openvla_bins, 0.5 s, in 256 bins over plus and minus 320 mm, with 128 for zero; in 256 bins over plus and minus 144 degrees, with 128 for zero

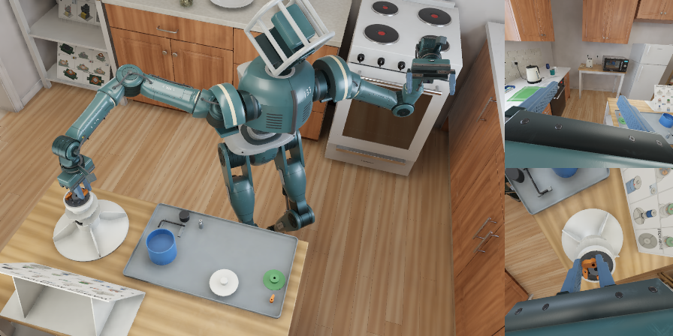R -554 77 1424, -4 65 76, -41 68 -61, 26. L 543 -240 1315, -22 78 -59, -96 -9 25, 110. Base. Camera 1394, 4 -65 -76

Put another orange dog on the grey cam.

127 130 131 128 128 128 47 128 128 128 128 128 128 255 128 128 128
